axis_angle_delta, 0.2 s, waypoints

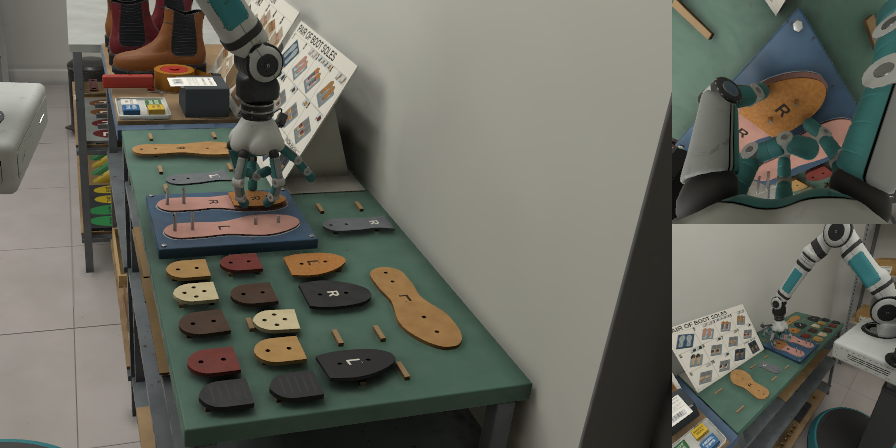R 536 157 44, 1 -1 -100, 3 -100 1, 62, tips 0 -41 148, 112 -36 129, 19 30 148, -24 33 147, 20 7 94. Base. Camera 393 -1233 641, 19 89 -42, 98 -18 8

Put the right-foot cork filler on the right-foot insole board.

position: 0.0 0.0 -0.2; gripper: 4.8; thumb: 0.0 1.5 -0.5; index: 0.0 0.0 0.0; middle: -0.9 -1.7 -0.7; ring: 0.3 -0.7 -0.2; little: 0.0 0.0 0.0
base: 0.0 0.0 0.0
